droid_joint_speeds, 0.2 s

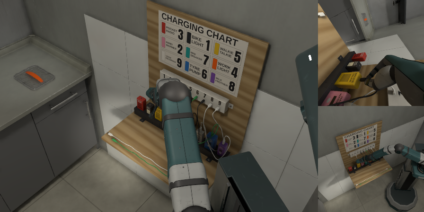R joints 99 61 75 -9 -42, -72 -740 1000, -46 -30 -84, 39 -91 12, 0, tips 15 40 124, 17 53 125, 7 44 68. Torso joints 784. Base. Camera 241 335 1989, -21 -71 -67, -96 28 0

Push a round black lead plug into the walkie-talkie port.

[0.00, 0.03, -0.03, 0.00, 0.00, 1.00, 0.001, 0.011, -0.005, 0.001, -0.012, -0.005, 0.000, 0.000, -0.006, -0.001, 0.000, 0.000, 0.00]
